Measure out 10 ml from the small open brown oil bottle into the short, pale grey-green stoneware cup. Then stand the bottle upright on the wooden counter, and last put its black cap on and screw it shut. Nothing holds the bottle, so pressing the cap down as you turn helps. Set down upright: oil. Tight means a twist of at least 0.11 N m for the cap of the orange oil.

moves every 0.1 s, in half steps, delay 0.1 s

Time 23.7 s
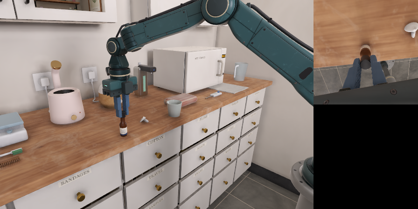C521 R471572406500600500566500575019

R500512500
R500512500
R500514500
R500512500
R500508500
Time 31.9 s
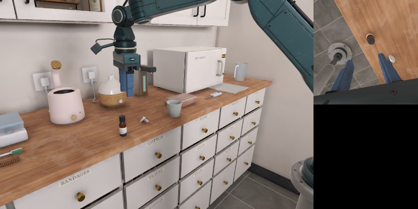C521 R476551403498600501452498588049

done
